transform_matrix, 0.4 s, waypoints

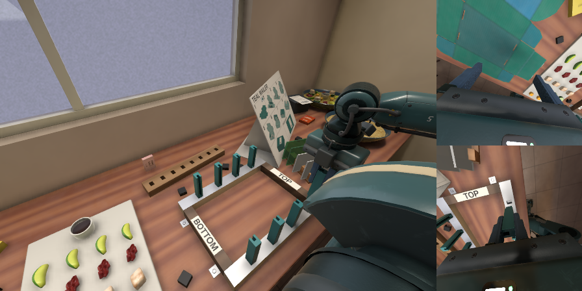R 200 -442 149, 0 0 -100, -100 0 0, 20. L 341 418 216, 0 0 -100, 30 -95 0, 110. Base. Camera 100 -52 490, 65 -48 -59, -60 -80 0
right matrix: -0.002 -1.000 0.002 0.200 -1.000 0.002 0.003 -0.442 -0.003 -0.002 -1.000 0.149; gripper: 0.020
left matrix: 0.953 0.302 0.000 0.341 0.302 -0.953 0.000 0.418 0.000 0.000 -1.000 0.216; gripper: 0.110
base: 0.000 0.000 0.000

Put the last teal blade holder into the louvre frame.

right matrix: -0.002 -1.000 0.001 0.200 -1.000 0.002 0.001 -0.443 -0.001 -0.001 -1.000 0.136; gripper: 0.000
left matrix: 0.953 0.302 0.000 0.340 0.302 -0.953 0.000 0.418 0.000 0.000 -1.000 0.216
